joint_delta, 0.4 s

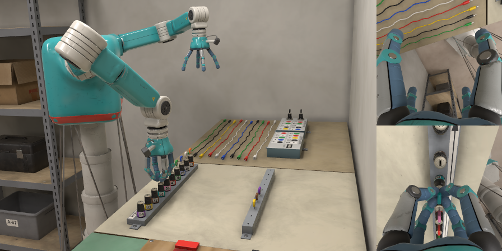R joints 25 103 -64 133 71 -53 -62, 233 -446 74, -1 0 -100, -32 95 0, 4, tips 0 -9 121, 9 0 120, 0 9 120, -9 0 120. L joints 94 41 -64 90 -80 101 -19, 457 110 342, 0 0 -100, 0 -100 0, 126, tips 0 73 123, 73 0 123, 0 -73 123, -73 0 123. Torso joints 518. Base. Camera 185 -1582 498, 12 97 -23, 99 -13 -5

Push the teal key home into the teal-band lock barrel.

R499499499498502501498504t500498500i502500500m500502500r498500500 L501499500498501501500500 B500500500
